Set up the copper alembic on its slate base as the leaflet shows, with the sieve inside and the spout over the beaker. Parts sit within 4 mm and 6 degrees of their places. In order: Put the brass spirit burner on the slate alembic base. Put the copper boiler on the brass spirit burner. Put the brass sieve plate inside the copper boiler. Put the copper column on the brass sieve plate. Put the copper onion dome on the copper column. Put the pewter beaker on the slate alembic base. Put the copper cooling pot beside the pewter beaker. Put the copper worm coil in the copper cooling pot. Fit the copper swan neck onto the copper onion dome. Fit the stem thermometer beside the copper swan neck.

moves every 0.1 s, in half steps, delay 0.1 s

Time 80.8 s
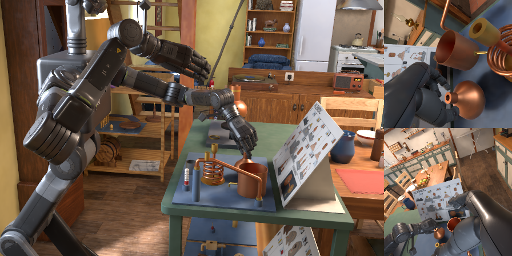C518 R499544528527552581595501468096t515488623i521606624m504606625r487607622l472604602e424577458 L554631584534593510464503593021t515478624i515428625m506456574r490460566l479460559e485596665

hold
Lt500495500i499504500
hold
Li500504500
Lt500497500i500505500
Lt500497500
Lt500497500i500504500
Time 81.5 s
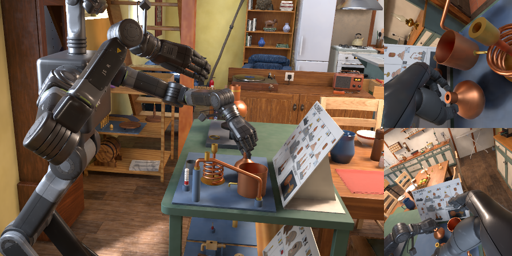C518 R499544528527552581595501468096t515488623i521606624m504606625r487607622l472604602e424577458 L554631584534593510464503593013t515473624i515434625m506456574r490460566l479460559e485596665

L498498501t500497500i500505500
Lt500496500
Li501505500
Lt500499500i500503499
Lt500494498i501509497m500500498r500500499l500500499
